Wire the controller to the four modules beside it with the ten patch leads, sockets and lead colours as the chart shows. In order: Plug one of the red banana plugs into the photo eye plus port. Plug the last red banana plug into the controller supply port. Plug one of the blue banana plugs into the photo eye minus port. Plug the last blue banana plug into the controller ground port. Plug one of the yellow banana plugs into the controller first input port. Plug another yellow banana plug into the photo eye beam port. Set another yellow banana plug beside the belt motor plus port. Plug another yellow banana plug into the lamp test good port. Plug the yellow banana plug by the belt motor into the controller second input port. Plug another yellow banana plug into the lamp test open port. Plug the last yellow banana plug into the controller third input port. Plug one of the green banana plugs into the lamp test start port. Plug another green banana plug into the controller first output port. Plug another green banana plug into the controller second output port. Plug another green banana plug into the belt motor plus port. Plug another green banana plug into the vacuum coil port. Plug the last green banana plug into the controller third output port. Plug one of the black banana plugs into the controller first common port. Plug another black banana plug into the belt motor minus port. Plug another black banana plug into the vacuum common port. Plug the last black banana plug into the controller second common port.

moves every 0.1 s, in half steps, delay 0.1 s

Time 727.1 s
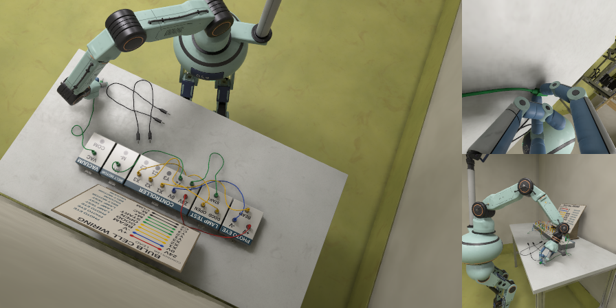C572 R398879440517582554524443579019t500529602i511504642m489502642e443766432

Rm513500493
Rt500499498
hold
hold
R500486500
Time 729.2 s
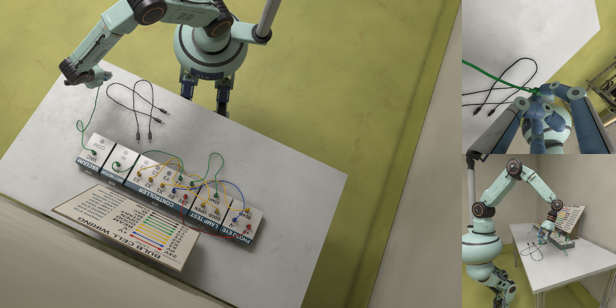C572 R411846431513594532517466593017t500527600i511503641m489502642e467732442

R564444448463490500500
R564452445462490499500
R567458443462490499500
R569464438463490498500
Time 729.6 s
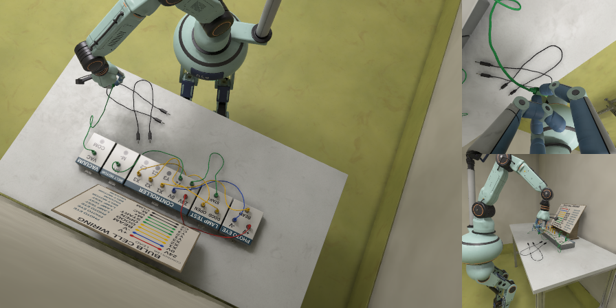C572 R423836420510599510510489599017t500528599i511503641m489502642e479723447

R569468436463490498500
R566474436465492499500
R563480438470492499500
R555486447476494499500
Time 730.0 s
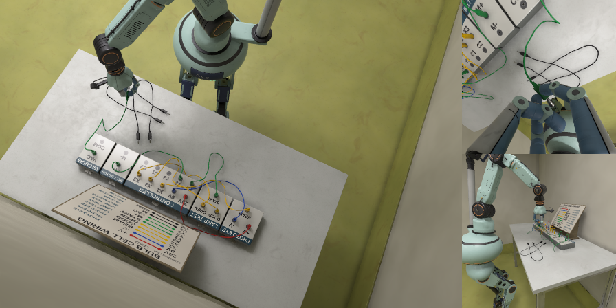C572 R438829406510598484503516599017t500527600i511503641m489502641e492717452

R542492457482496499500
R524496476487498499500
hold
hold
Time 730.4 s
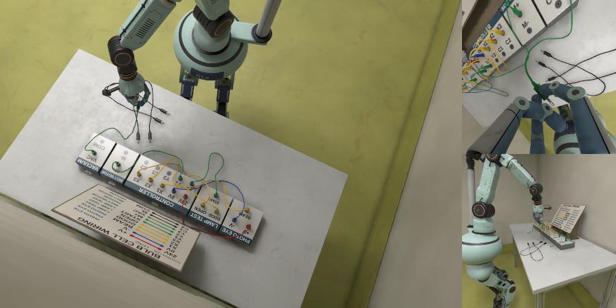C572 R448826396511595471499529596017t500528600i511503641m489502641e497715454

hold
R501472499494498506500
R506454497490496513500
R524494490496490510500
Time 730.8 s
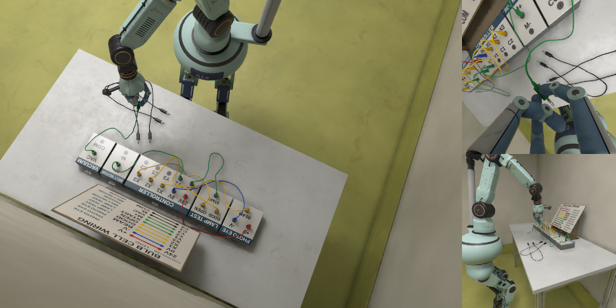C572 R448824396510595469498531595017t500528599i511503641m489502641e499714456

R541552478503484503500
R546582473504480501500
R549586473504478501500
R549584475504476504500
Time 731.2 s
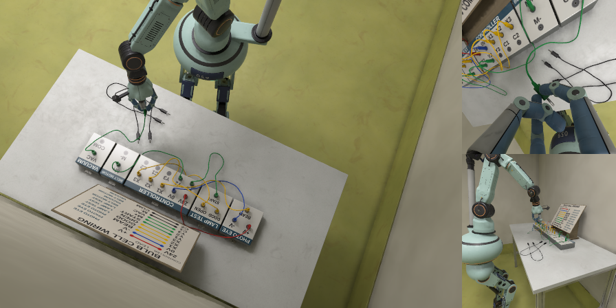C572 R455831392509595470486531594017t500527600i511503641m489502641e500715453

R549584475503474506500
R548584477504474507500
R546584475507476507500
R545584477506476506500
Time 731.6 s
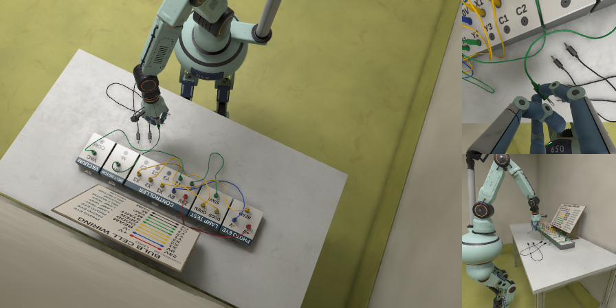C572 R466850386510596475468527591017t500528599i511503641m489502641e494721441

R541580478504478507500
R530570484506482506500
R521560490506488503500
R511548494503494500500
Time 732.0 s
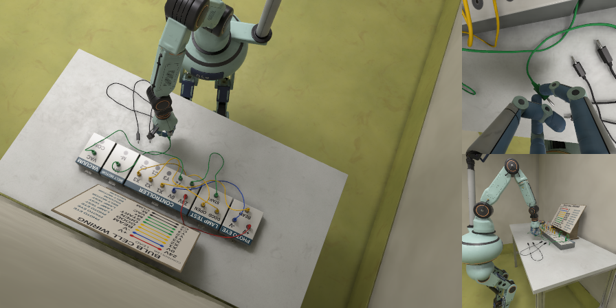C572 R475868382509598482452520585017t500527600i511503641m489502641e491730427

R504536499504498499500
R500520500
hold
hold
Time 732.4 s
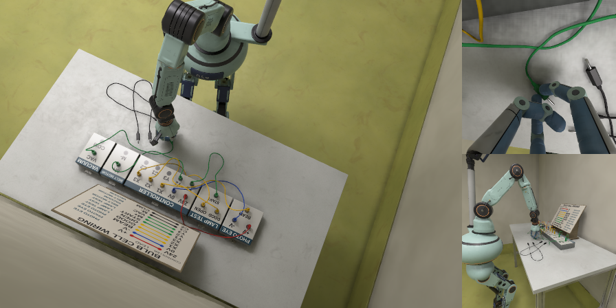C572 R476876381510598485450518585017t500528600i511503641m489502641e489735421

hold
Ri506504499m494504499
Rt500500501
Rt500501502m494504499
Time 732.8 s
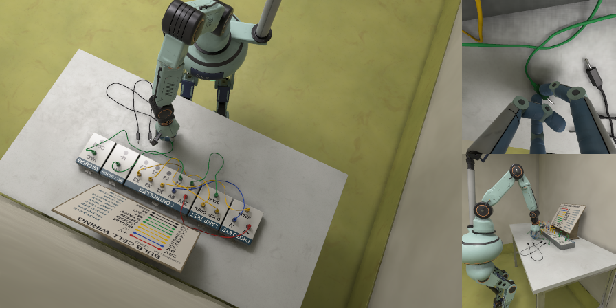C572 R476876381510598485450518585019t500528600i512505640m488503640e489735421

Ri508505501m492506501
Ri506505504m494506504
Rt500499498i502503503m499504503
Ri499501503m504502503
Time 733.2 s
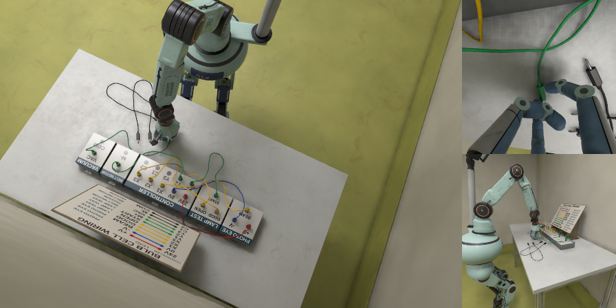C572 R476876381510598485450518585032t500528602i520510642m481508641e489735421

Ri500500503m507503502
Rm507504502
Rm500503503
Rt500500501m495500502
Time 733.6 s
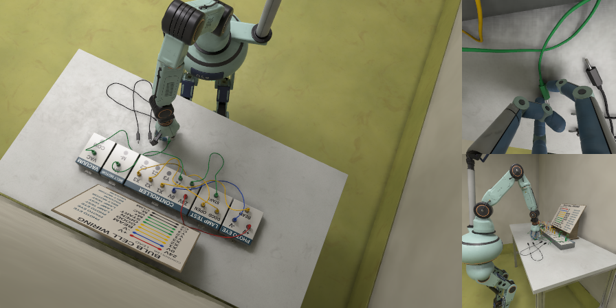C572 R476876381510598485450518585030t500527599i521511646m486511644e489735421

Rm494499501
Rt500501502i499500500
R500498500t500501502
R500480500
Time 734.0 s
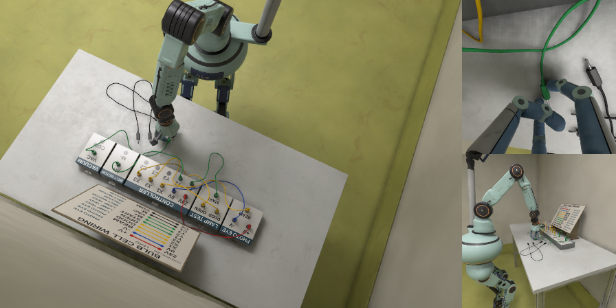C572 R476876381510598485450518585033t500528601i521511646m481511646e489735421

R497458500
R499444499
R500444500
R500464500
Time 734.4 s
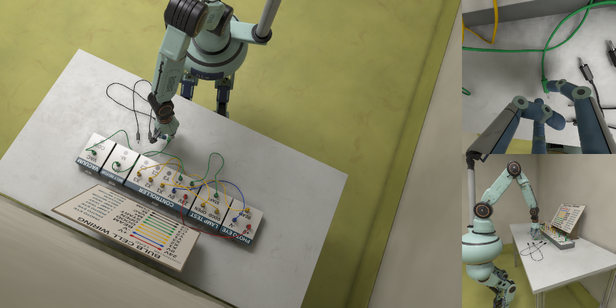C572 R476868381510598485450518585033t500529602i520511646m480511646e492730426

hold
hold
hold
hold
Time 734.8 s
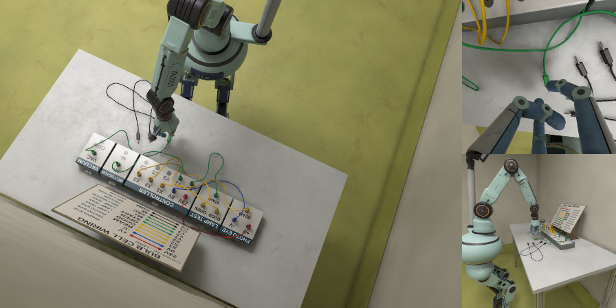C572 R476864381510598485450518585033t500529602i520511646m480511646e493728429

B500503500
B500507500
B501512500
B501517500
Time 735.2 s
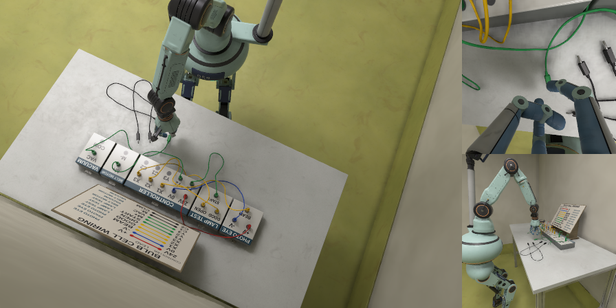C572 R478864381510598485450518585033t500528602i520511646m480511646e494728429

B502521500
B502525500
B502528500
B502531500
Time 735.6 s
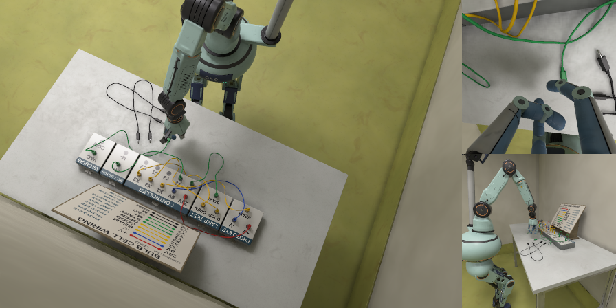C572 R487864379510598485450518585033t500529602i520511646m480511646e503728427

B502534500
B502536500
B502536500
B503536500
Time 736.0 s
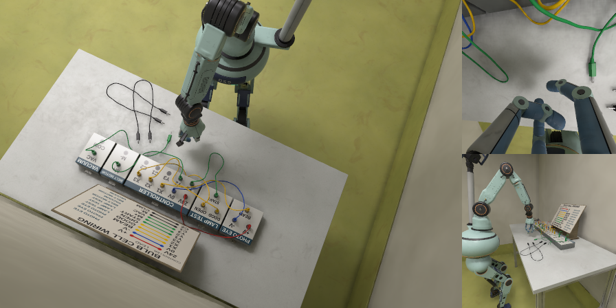C572 R503864377510598485450518585033t500528602i520511646m480511646e518728425

B503535500
B502534500
B502533500
B502530500
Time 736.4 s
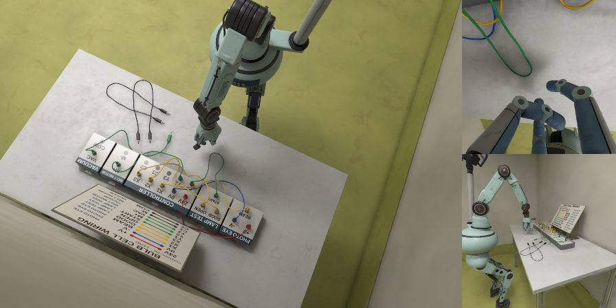C572 R518864374510598485450518585033t500529602i520511646m480511646e533728422

B502526500
B501522500
B501518500
B501514500
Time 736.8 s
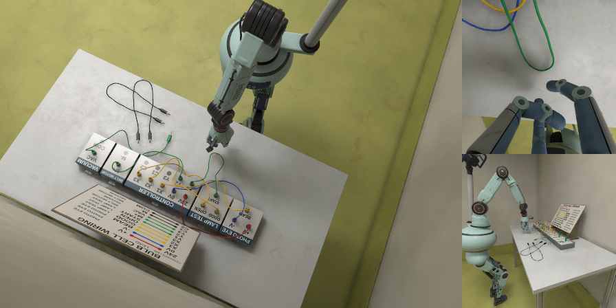C572 R530864372510598485450518585033t500528602i520511646m480511646e547728420

B501508500
hold
hold
hold
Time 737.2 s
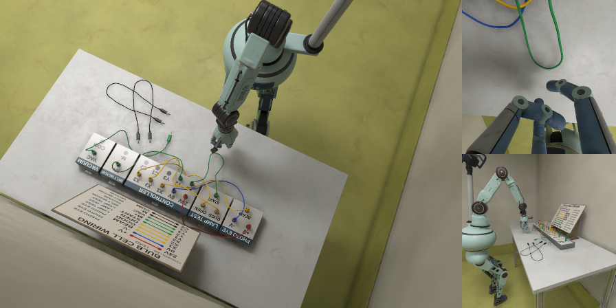C572 R532864372510598485450518585033t500529602i520511646m480511646e549728419

hold
hold
R472500503507512496500
R441498506513522490500
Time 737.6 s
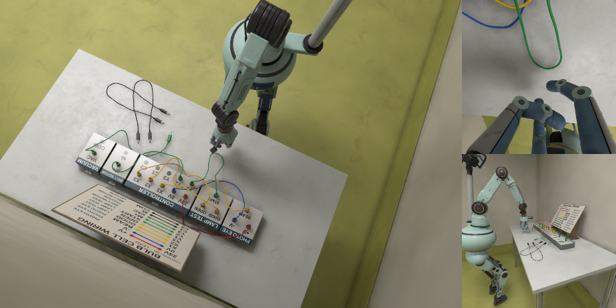C572 R531864372510598486451517585033t500528602i520511646m480511646e549728419

R427498507517526488500
R425500508521526490500
R425500508524526493500
R427500507525526494500
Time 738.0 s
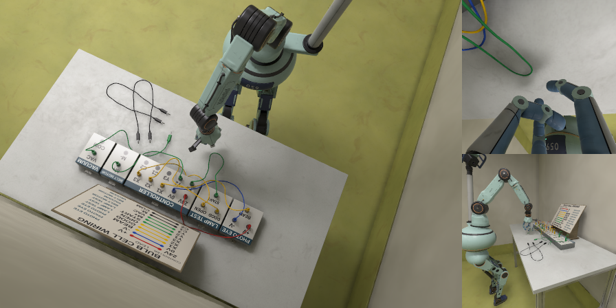C572 R515863374517599497470508595033t500528602i520511646m480511646e540732417

R429500507528524497500
R432500506528522500500
R434500505530522504500
R436502505531520505500
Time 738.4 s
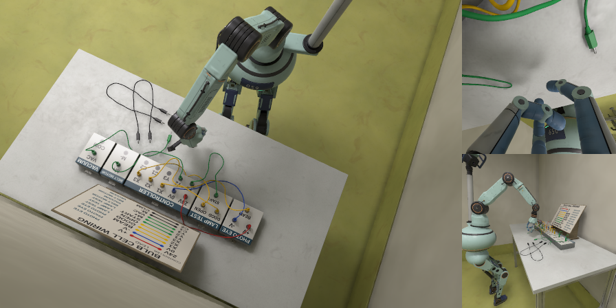C572 R500863376520597514488488599033t500529602i520511646m480511646e531741413

R438502504531518508500
R439502505528518511500
R442502505527518512500
R442504505527518515500
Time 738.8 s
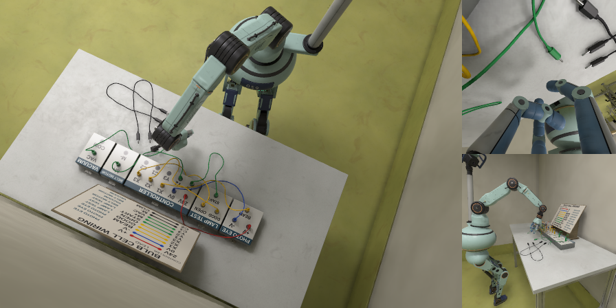C572 R486863378518593533504466594033t500528602i520511646m480511646e523752408

R442510505527518518500
R449518503526516517500
R469532503519510510500
R490540502509502503500
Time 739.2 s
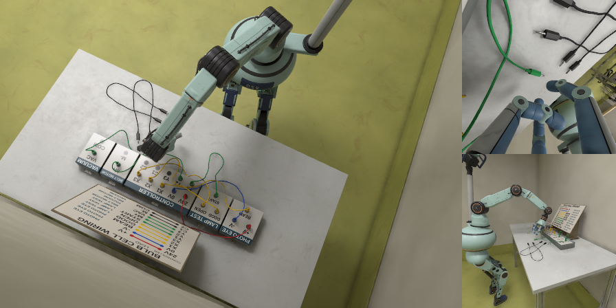C572 R474866379513587548520450584033t500529602i520511646m480511646e517765404

R500528500503500500500
hold
hold
hold
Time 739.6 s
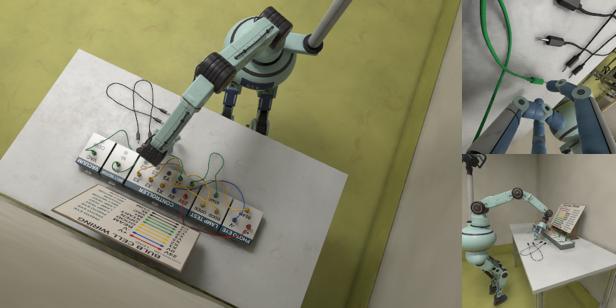C572 R474870379514585550521448583033t500528602i520511646m480511646e515771402

R500520500
R499540501
R499540501
R500530503
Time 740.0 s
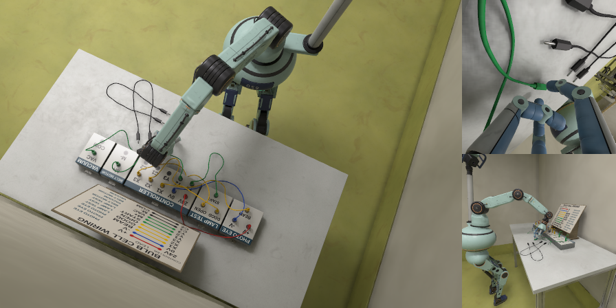C572 R474876379514585550521448583033t500529602i520511646m480511646e515774401

R500516503
hold
hold
hold
hold
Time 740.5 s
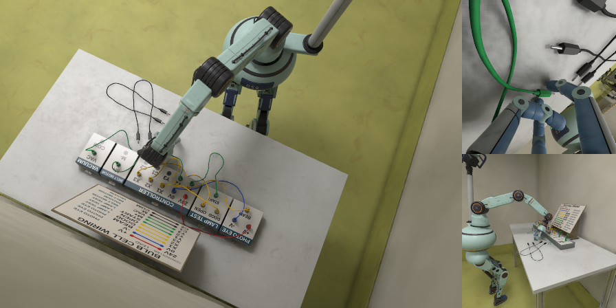C572 R474879380513585550521448583033t500529602i520511646m480511646e514776401

Ri494497501m506497501
Ri487493493m513493493
Ri487493493m513493493
Ri487492492m513493492
Ri487494492m513494492
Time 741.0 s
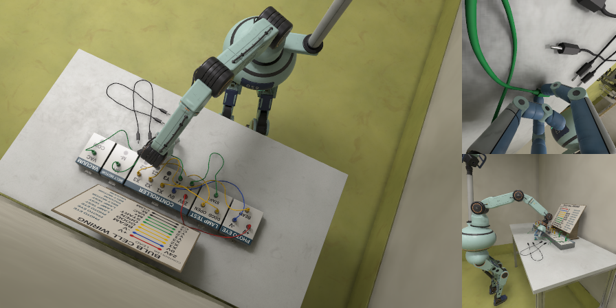C572 R474879380513585550521448583020t500528602i511505642m489505642e514776401

hold
Ri487497492m513497492
Rt500499498i487498493m513498493
Rt500499497
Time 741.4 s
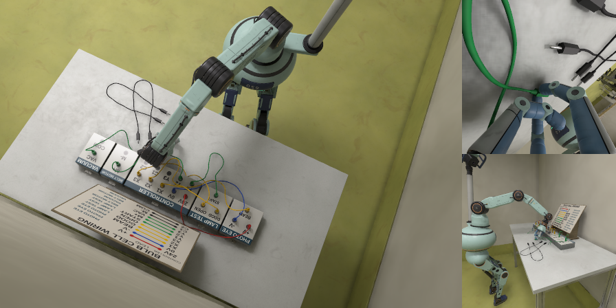C572 R474879380513585550521448583018t500528602i511503641m489503641e514776401

hold
hold
R499486499
R499470499
R500458500
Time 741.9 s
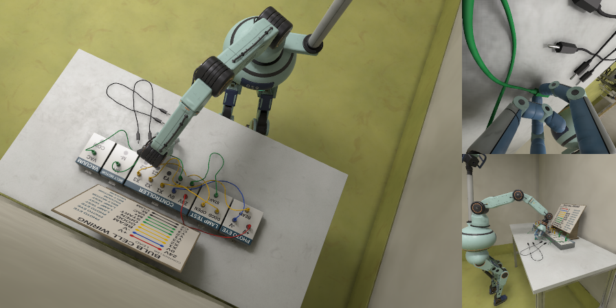C572 R473877380513585550521448583017t500527599i511503641m489503642e514776401

R500450500
R500448500
R500454500
R500472500
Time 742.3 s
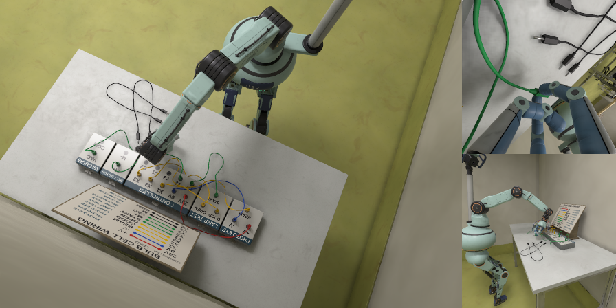C572 R473866380513586550521448583017t500527599i511503641m489503641e516769402

hold
hold
hold
hold
R507492496486498503500
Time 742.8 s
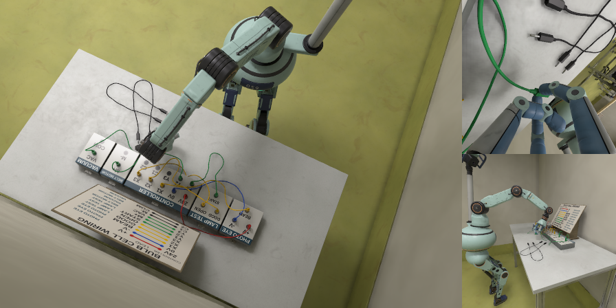C572 R473864380513585550521448583017t500527599i511503641m489503641e516767403

R513484493470498505500
R516478496463500506500
R514480494463500506500
R514482491462498505500
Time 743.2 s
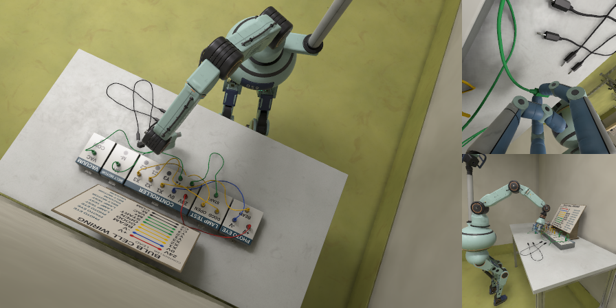C572 R475861378510593535521464591017t500527599i511503641m489503641e520755408

R511484491463498506500
R510482493463500506500
R510484493462500505500
R508486491463500506500
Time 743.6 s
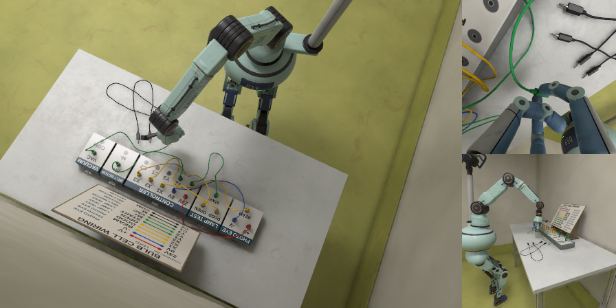C572 R478858375505600507522492597017t500527599i511503641m489503641e525742416

R508486491463498506500
R508486491463498506500
R506486491463500506500
R504486490463500506500
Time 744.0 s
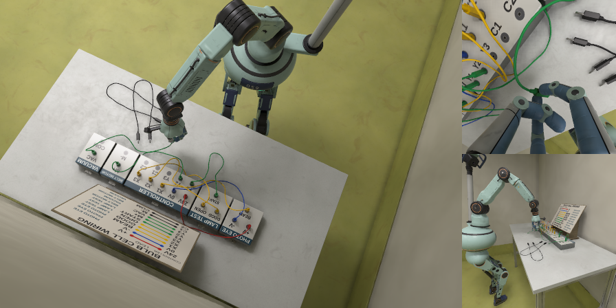C572 R480855373501598480520520596017t500527599i511503641m489503641e529734424

R504488490463498506500
R504488490463498506500
R503488489463500506500
R501488487463500506500
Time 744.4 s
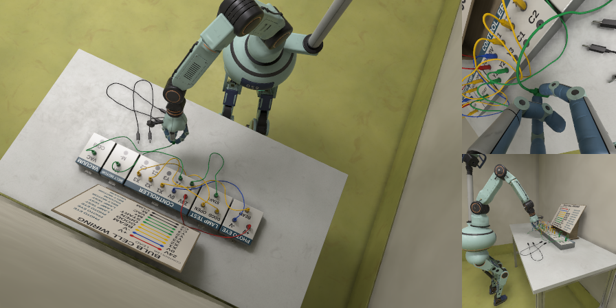C572 R480851370496589454518546587017t500527599i511503641m489503641e530730429

R500488486462500508500
R500490483463498509500
R500490483463498509500
R501492482462500508500
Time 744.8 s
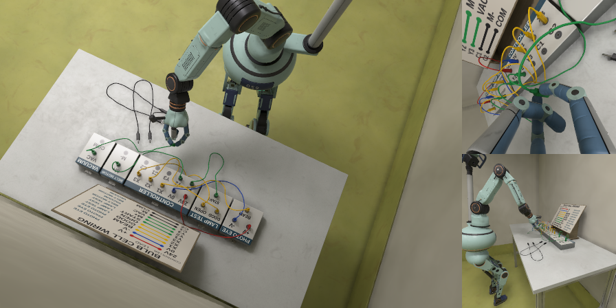C572 R480849366492573432514569571017t500527599i511503641m489503641e528730430

R500496480462500508500
R497502477462500508500
R497510475465500508500
R495518470479500505500
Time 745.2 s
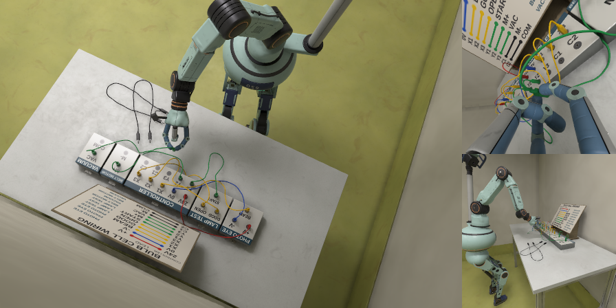C572 R480847361488548413509588547017t500527599i511503641m489503641e518739426

R497522466
R498514476
hold
hold
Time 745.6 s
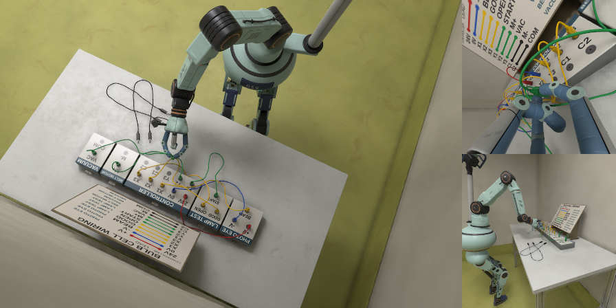C572 R479850355487542410508591541017t500527599i511503641m489503641e517743423

hold
hold
hold
R494506477
R487512453500500503500
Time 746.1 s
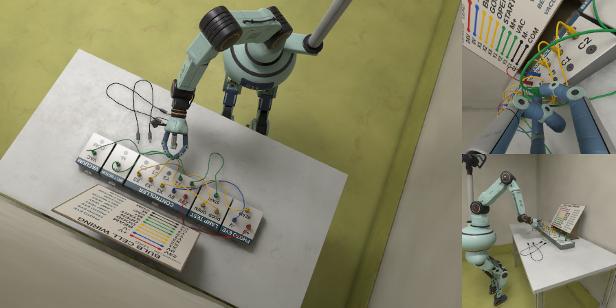C572 R479850355487542410508591541017t500527599i511503641m489503641e517743423

R484516448
R487520453501500501500
R493522470
R496522484
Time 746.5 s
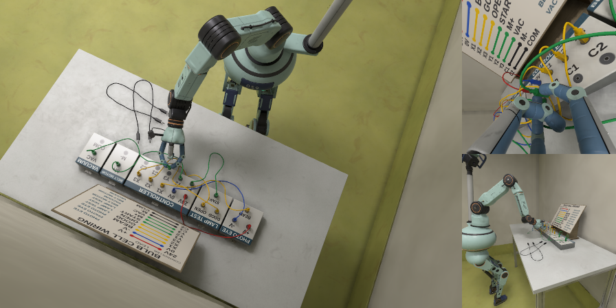C572 R476854345487542410507591542017t500527599i511503641m489503641e516748418

R497514494
hold
hold
R500500503
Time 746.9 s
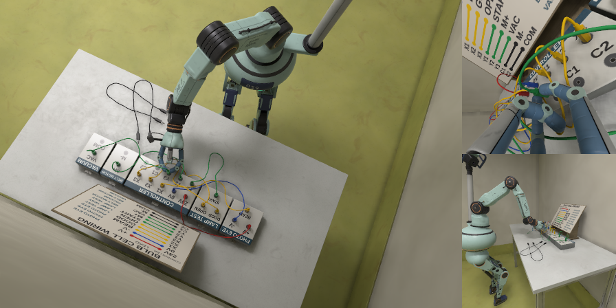C572 R476857343487542410507591542017t500527599i511503641m489503641e515751416

R499502504
R499506504
R499508501
R500508500
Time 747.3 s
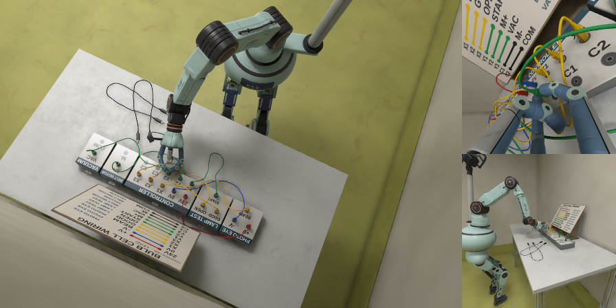C572 R475858343487542410507591542017t500527599i511503641m489503641e514752416

R500508500
R500510500
R500510500
hold
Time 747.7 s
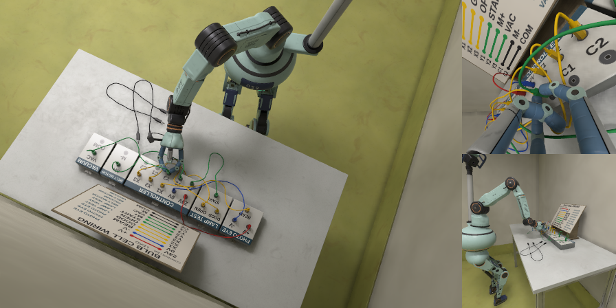C572 R475860343487542410507591542017t500527599i511502641m489502641e514753415

R500504500
hold
hold
R503504500500498503500
R503506500
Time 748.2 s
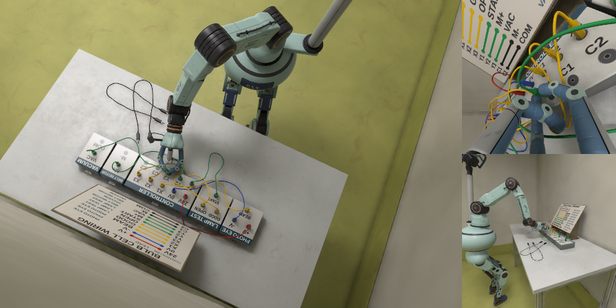C572 R475860343487542410506591542017t500527599i511501641m489501641e513754415

R500510500500500503500
R500514500
hold
hold
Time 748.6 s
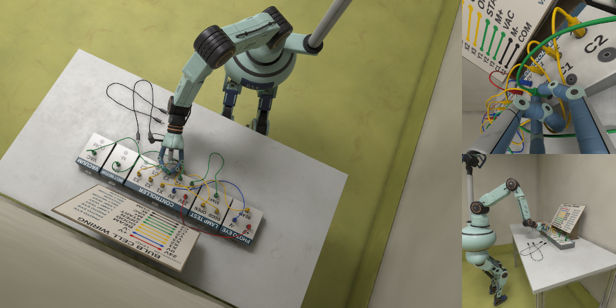C572 R476862344487542410504591541017t500527599i511500641m489500641e513755415

hold
Rt500500501i506504499m494504499
hold
Rt500501502
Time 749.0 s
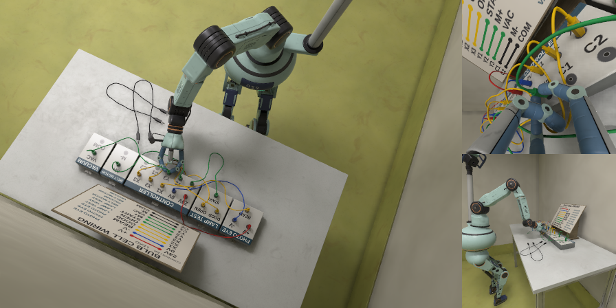C572 R476862344487542410504591542019t500527600i512501639m488501640e513755414

Rt500501502i509506502m491506502
Ri503505504m497505504
Rt500499498i498503503m502503503
Ri495501502m505501502
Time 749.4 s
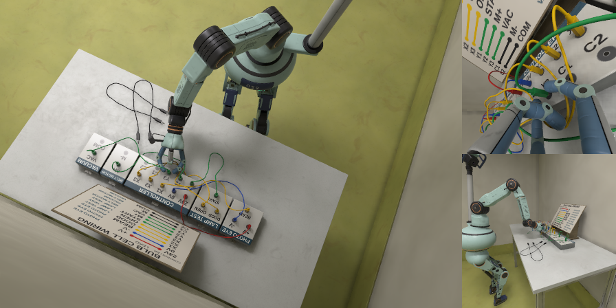C572 R476862343487542410504591542031t500528602i519507642m480507642e513755414

Ri497501502m503501502
Ri499501503m501501503
Ri501502503m499501503
hold
Rt500501501
